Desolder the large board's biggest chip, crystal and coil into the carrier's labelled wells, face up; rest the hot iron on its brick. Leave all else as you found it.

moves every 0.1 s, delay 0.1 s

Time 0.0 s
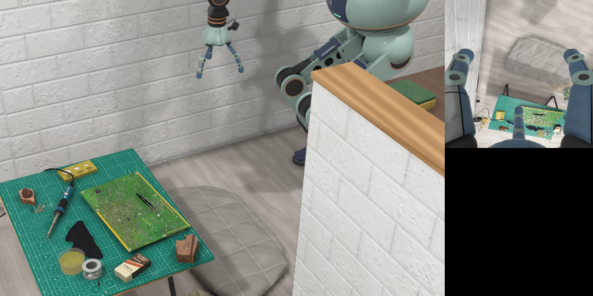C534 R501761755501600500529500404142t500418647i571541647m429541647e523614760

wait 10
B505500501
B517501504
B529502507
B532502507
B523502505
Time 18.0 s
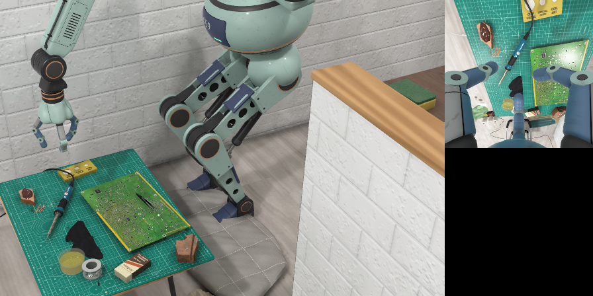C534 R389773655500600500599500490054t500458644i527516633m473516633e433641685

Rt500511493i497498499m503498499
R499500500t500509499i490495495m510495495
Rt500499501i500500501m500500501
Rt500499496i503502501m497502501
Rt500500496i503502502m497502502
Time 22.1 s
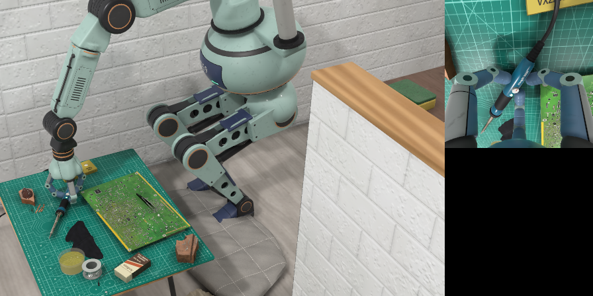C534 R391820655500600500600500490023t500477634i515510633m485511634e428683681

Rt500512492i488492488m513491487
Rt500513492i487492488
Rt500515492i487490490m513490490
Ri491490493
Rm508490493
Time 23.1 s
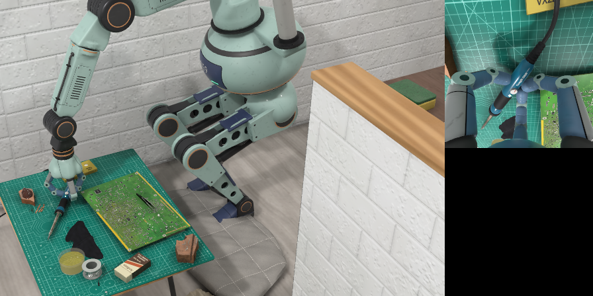C534 R391819655500600498599500489014t500479632i506510628m493510629e428682682

R501476506499498500500
R496476511502495500500
R491478515506491500500
R486480518510487500500
R482479521513484500500
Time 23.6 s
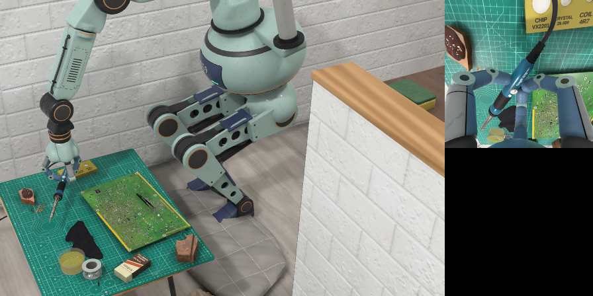C534 R389807660500600502600500500014t500479632i506510628m493510629e426670683

R480477521514482501500
R481477518514482503500
R481478514514481504500
R482479511513481504500
R483482509511480505500
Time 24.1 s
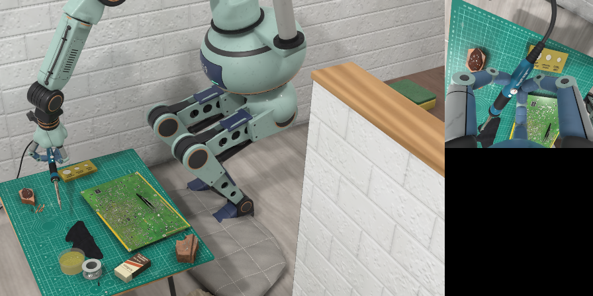C534 R378795671491596525594500533014t500479632i506510628m493510629e427665684

R484486506509479505500
R483490503506478504500
R482493501504477503500
R482496499502476502500
R485498496501476501500
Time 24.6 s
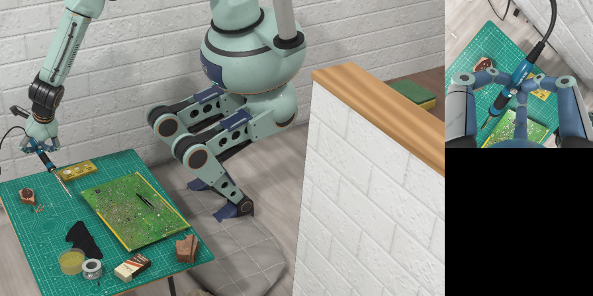C534 R368789673473592529573500569014t500479632i506510628m493510629e427661683

R487498494501476501500
R489498493501477501500
R493502494500479501500
R497506496500482501500
R501512501500487501500
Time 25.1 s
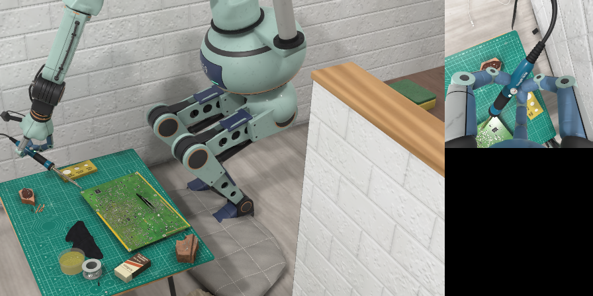C534 R362789670462591516538499593014t500479632i506510628m493510629e426659685

R503516505500493501500
R503514505
R502509504500499500500
R501505503
R500503502
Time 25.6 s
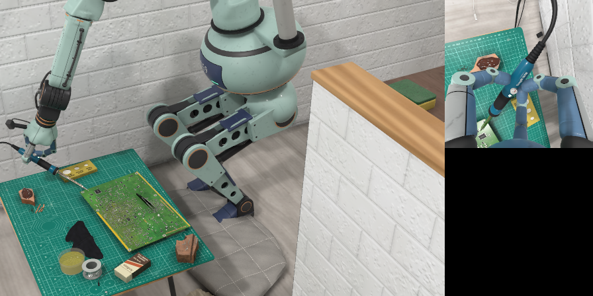C534 R363796672460591512528499596014t500479632i506510628m493510629e425663686

hold
hold
hold
hold
hold
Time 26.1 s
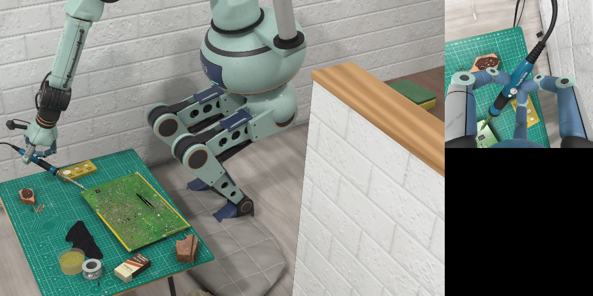C534 R363796672460591512528499596014t500479632i506510628m493510629e425663686

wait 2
R503500499
R507501499
R508502499
R507502499
R506502499
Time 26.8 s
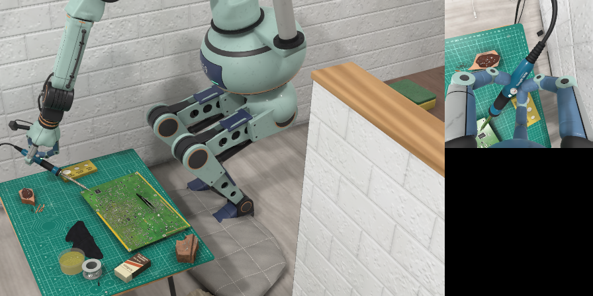C534 R365797672460591512528499596014t500479632i506510628m493510629e426663686

R504502500
R503501501
R503500501
R502500501
R502500501
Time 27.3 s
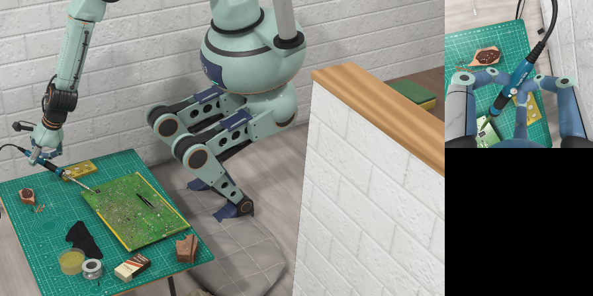C534 R368798672460591512528499596014t500479632i506510628m493510629e426663685

hold
hold
hold
hold
hold
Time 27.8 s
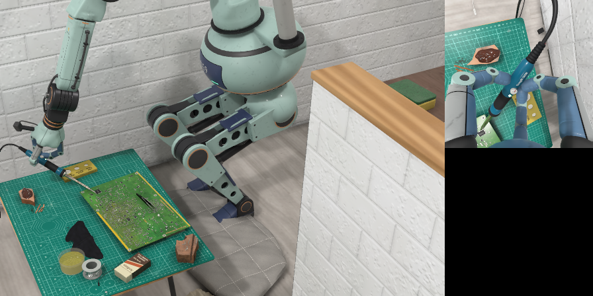C534 R368798672460591512528499596014t500479632i506510628m493510629e426662685

hold
hold
R501499501
hold
R500500500
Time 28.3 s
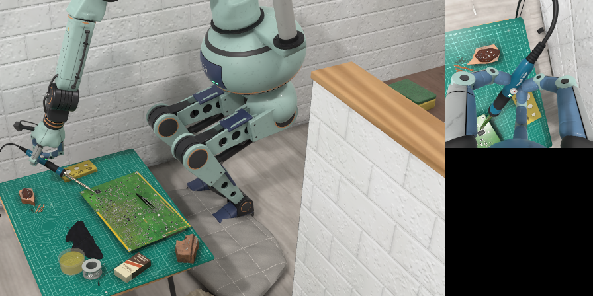C534 R368798673460591512528499596014t500479632i506510628m493510629e426662685

hold
hold
hold
hold
hold
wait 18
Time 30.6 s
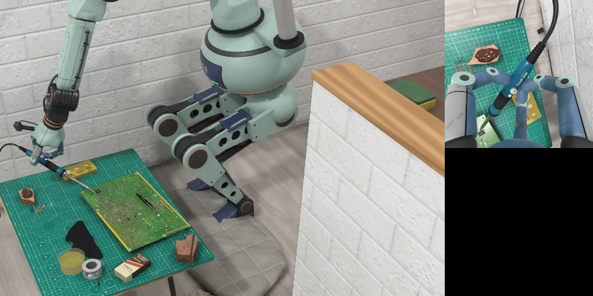C534 R368798672460591512528499596014t500479632i506510628m493510629e426662685

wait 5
R501499500
hold
hold
R500500500
hold
hold
R501500501
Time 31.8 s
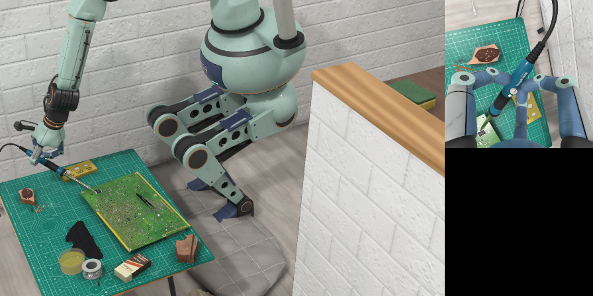C534 R368798672460591512528499596014t500479632i506510628m493510629e426662685

hold
R502500501
R502499501
hold
hold
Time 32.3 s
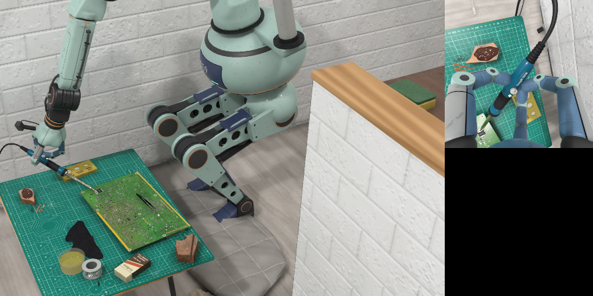C534 R369798673460591512528499596014t500479632i506510628m493510629e426662685

hold
R500493500
R501487499
R505489493
R512494486
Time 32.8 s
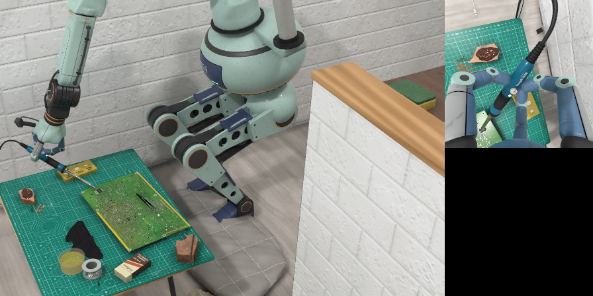C534 R369794673460591512528499596014t500479632i506510628m493510629e426659685

R520498477499500500500
R527500470499500499500
R530501466
R531501465
R526503471500500499500
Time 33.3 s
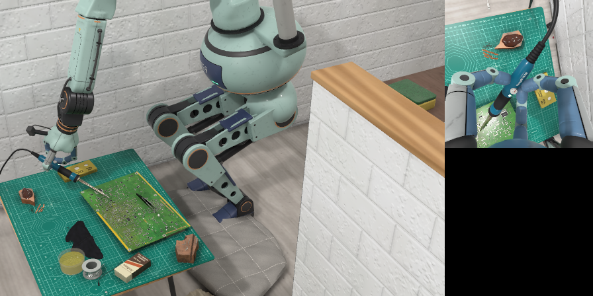C534 R382794658461591512528500596014t500479632i506510628m493510629e432657677

R519504478
R512505486
R507505493499499500500
R503504497
R502503498
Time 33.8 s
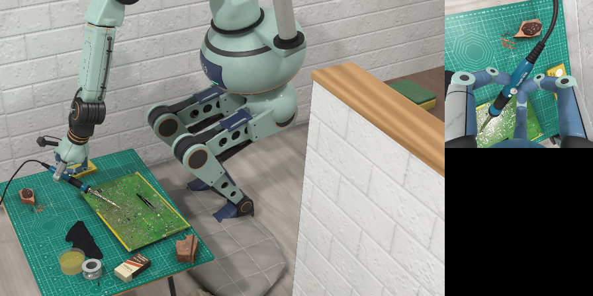C534 R390796649461592511528500596014t500479632i506510628m493510629e437659671

hold
R500500500
hold
hold
hold
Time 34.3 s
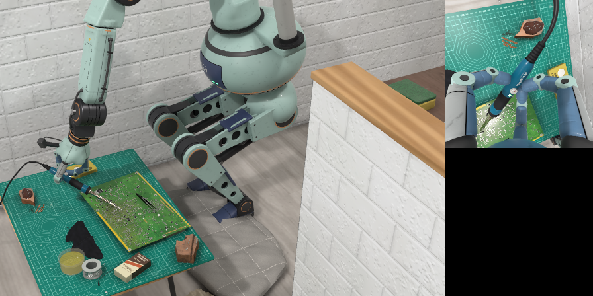C534 R390797649461592511528500596014t500479632i506510628m493510629e437660670

hold
R503502500
R505504499
R505504500
R504504501
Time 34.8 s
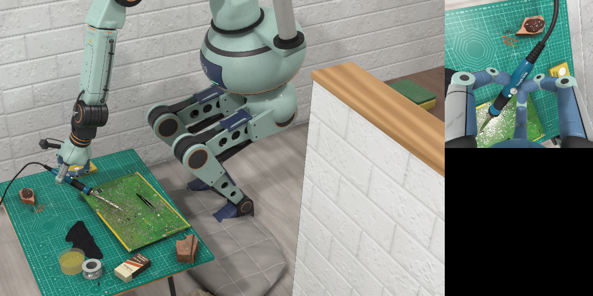C534 R392798649461592511528500596014t500479632i506510628m493510629e438660670

R503503501
R503501501
hold
R501499501
R501500501
